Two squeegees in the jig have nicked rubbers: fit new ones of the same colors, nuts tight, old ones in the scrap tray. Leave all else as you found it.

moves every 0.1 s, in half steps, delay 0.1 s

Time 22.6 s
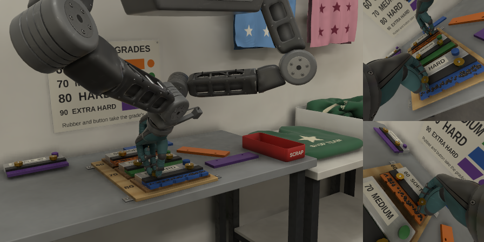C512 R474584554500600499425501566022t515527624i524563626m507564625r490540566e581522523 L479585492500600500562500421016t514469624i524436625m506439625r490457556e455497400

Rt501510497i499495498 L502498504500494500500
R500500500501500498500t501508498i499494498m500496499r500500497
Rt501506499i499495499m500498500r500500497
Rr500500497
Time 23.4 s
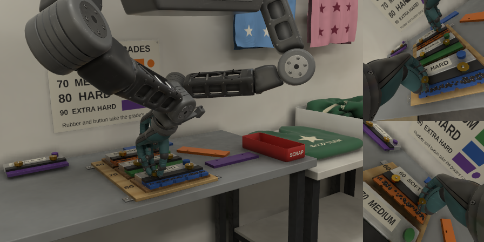C512 R474584553501600500432501573018t515530624i524563625m506563625r490541558e579522518 L479585492499600500570501428016t515469624i523436625m506439625r490457556e458497400

Rt501507498r500501499
Rt501508498m500497499
Rt501510497i499495498r500501499
Ri499494498r500501499
R501502503500494500500 L502500504500506500500t502493498i500503499m500503499
R501502503500472500500 L502500504500526500500t500498500i500501500m500501500e459504499
R501502503500444500500 L502500504501554498500t500502500i500499500m500498500
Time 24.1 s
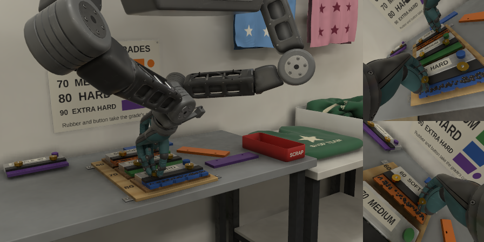C512 R474585554501600499430501571017t515530624i524562625m506562625r490543556e579522519 L479585492499600500568501426017t515469624i524435625m506439626r490457556e458498400

R499502502500412500500 L501500505501588498500t500504500i500497500m500496500
R499502502500390500500 L501500503501610498500t500506500i500494500m500492500r500501501
R499502502497382501500 L499500502500616500500i500495500m500493499r500502505e338498540
R501502503497386501500 L496500500500612500500i500499500r500501505
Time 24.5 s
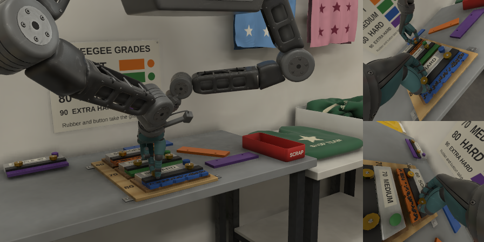C512 R474585554501600501402501517017t516530624i524562625m506562625r490543556e586521545 L480585493499600500512501401028t514474624i524431626m506432626r490457557e436497401

R502502504497400501500 L495500501500600500500m500499500r500501506
R502502504498410499500 L497500501501590498500r500501505
R502502501498416499500 L500500500499584497500t501500500m500501500r500501504
R501502503498416499500e441478563 L497500501498582499500e420500583
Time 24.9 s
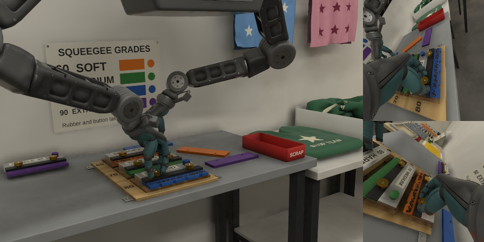C512 R474585554501600501412501452017t516531624i524562625m506562625r490543556e580512577 L480585493499600501447501415031t514476624i524431625m506430625r490459564e410497414

R501502503498416499500t498509498 L496500502498580499500e439504578
R500502500498416499500 L502500501498582499500
R500502500498412499500 L501500503498588499500
R500502500498408499500 L501500503500592500500
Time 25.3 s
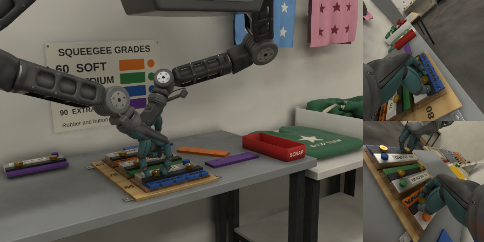C512 R474585554501600501452501412017t516531624i524562625m506563625r490543556e568509587 L480584493499600501410500457030t515476624i524431625m506430625r490460566e396498430

R500504500498400499500 L500502500498600499500t500495500i500505500m500504500
R500504500498388499500 L502502501498610499500
R500502500498390499500 L501500503498610499500t500496500i500505500m500504500
R500502500500410500500 L500498500497592501500t500496500i500501500m500505500
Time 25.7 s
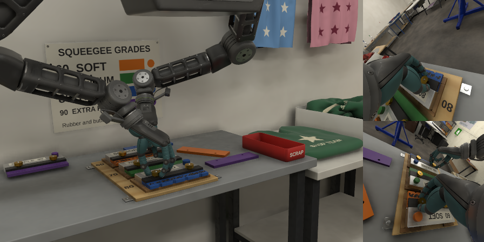C512 R474585554501600500521500402017t515531624i524562625m506563625r490543556e550508591 L480584493500600502403499525023t515472624i524434626m506434625r490460566e389500454

R500502500500450500500t499505499i499497499m500498499 L501498498497552501500t500496500
R501502498501500498500t500501500i500499500m500499500 L500500500497498501500t500498499i500503499m500501499
R501504498501550498500t500498500i500502500m500502500 L500502500499448502500t500495498i499505498m500502498r500500498
R501504498500592500500t500496500i500504500m500504500 L500502500500408500500t500490497i499507498m500504498r500500497
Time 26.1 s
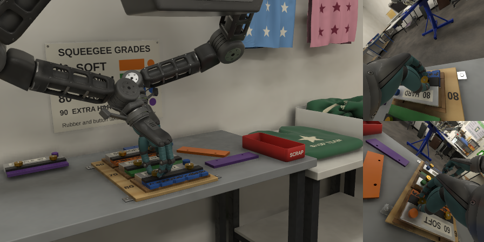C512 R474585554501600500546500411018t515531624i524563625m506563625r490543556e540507591 L480584493500600501414500551019t516470624i524435626m506435626r490460566e390503466

R501502498500610500500t501496500i500504500m500504500e604508495 L500500500500390500500t501493498i499504499r500500497
R503500499500610500500 L500498500500390500500t501494499m500503499r500500497
R500500500499602502500i500502500m500502500r500499502 L502498501502398501500r500500497
R500500500499594502500t500499500r500499505 L502500501503408499500t502493498m500504499r500500497
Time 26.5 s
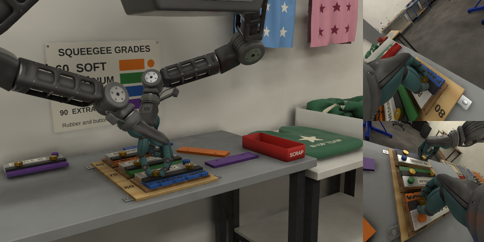C512 R474585554502600500472501404027t516526624i524568625m506568625r490543556e558508590 L480584493499600500403499477018t515469624i524437625m506435625r490459561e390499444

R501500498499586502500i500501500r500499505 L500500500503416499500t501495498i500503499m500503499r500499497
R500498500502580501500t499499500r500499506 L500500500502420501500t501493498r500499497
R501500498502578501500m501501500r500499505 L500500500502420501500t501494498e571498412
R501500498500578500500t500499500 L502500501500420500500t501493498i499503499r500499498
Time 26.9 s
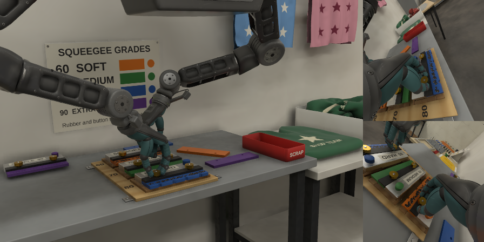C512 R474585554501600500424501436029t515525624i524569625m506569625r490541563e573509584 L480585493500600500432500427018t515469624i524437625m506436625r490459557e400497423

R500500500500580500500 L501500503500420500500t502492498i499504499m500504498
R500500500500588500500r500500501 L502498501500414500500r500499499
R499502497502596501500 L502498501501404503500t502491498
R498502496502606501500t500504500i500495500m500496500e524550321 L502500501501392503500e671492437
